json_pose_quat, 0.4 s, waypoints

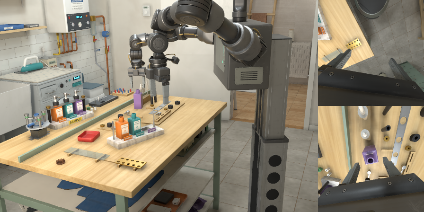R 548 -597 157, 0 0 -100, -98 18 0, 68. L 420 291 335, 0 0 -100, -39 92 0, 110. Base. Camera 430 1583 709, -1 -95 -30, -100 2 -3
{"right": {"position": [0.548, -0.597, 0.157], "rotation": [0.000, 0.639, -0.770, 0.000], "gripper": 0.068}, "left": {"position": [0.420, 0.291, 0.335], "rotation": [0.001, -0.198, 0.980, 0.000], "gripper": 0.110}, "base": [0.000, 0.000, 0.000]}

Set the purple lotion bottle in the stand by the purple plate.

{"right": {"position": [0.550, -0.597, 0.102], "rotation": [0.001, 0.644, -0.765, 0.000]}}
